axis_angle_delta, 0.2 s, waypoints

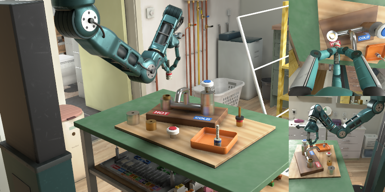R 581 119 239, 3 2 -100, -40 -92 -3, 4, tips 0 -10 152, 8 5 152, -9 5 152. Base. Camera -512 -925 631, 63 70 -32, 73 -68 -6

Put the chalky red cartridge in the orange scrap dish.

position: -1.5 -4.9 0.9; rotation: 0.24 -0.60 -0.76 6.6; gripper: 0.0; thumb: 0.0 1.2 -0.7; index: -1.6 -0.9 -1.1; middle: 1.6 -0.9 -1.1
base: 0.0 0.0 0.0
